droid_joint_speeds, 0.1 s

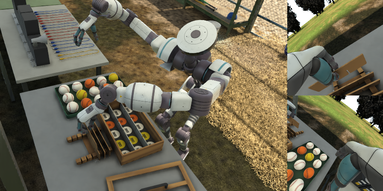R joints 95 104 -25 112 -84 83 -157, 533 -594 342, 1 0 -100, 99 -15 1, 119, tips 21 -14 152, 30 130 154, 6 130 155. L joints 144 13 -103 72 82 -60 47, 935 -117 165, 0 1 -100, -95 30 0, 0, tips 21 -48 152, 33 -67 154, 8 -67 154. Torso joints 260. Base. Camera 1471 595 1170, -62 -44 -65, -65 75 11

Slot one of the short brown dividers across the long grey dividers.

[0.00, 0.00, 0.01, 0.00, 0.00, 0.00, 0.00, 0.00, 0.000, 0.000, 0.000, 0.000, 0.000, 0.000, 0.000, 0.000, 0.000, 0.17, 0.09, -0.14, 0.40, -0.31, -0.33, 1.01, 1.00, 0.000, 0.000, 0.000, 0.000, 0.000, 0.000, 0.000, 0.000, 0.000, 0.000, 0.000, 0.000, 0.00]
